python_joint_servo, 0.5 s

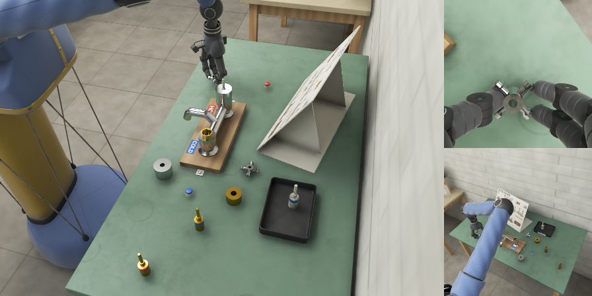R joints 108 1 -114 97 -65 15 56, 689 181 44, 0 0 -100, -63 78 0, 30, tips 0 -26 176, 15 26 178, -15 27 178. Torso joints 649. Base. Camera 977 -977 894, -16 67 -72, 98 20 -3
arm.servo_j([1.891, 0.019, -1.988, 1.689, -1.129, 0.267, 0.981])
arm.gripper.move(0.030)
arm.move_thumb(0.000, -0.026, 0.176)
arm.move_index(0.015, 0.026, 0.178)
arm.move_middle(-0.015, 0.027, 0.178)
torso.move(0.649)
base.move(0.000, 0.000, 0.000)

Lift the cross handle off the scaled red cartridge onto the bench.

arm.servo_j([1.862, 0.015, -1.999, 1.684, -1.115, 0.235, 0.981])
arm.gripper.move(0.016)
arm.move_thumb(0.000, -0.017, 0.173)
arm.move_index(0.015, 0.019, 0.176)
arm.move_middle(-0.015, 0.020, 0.176)
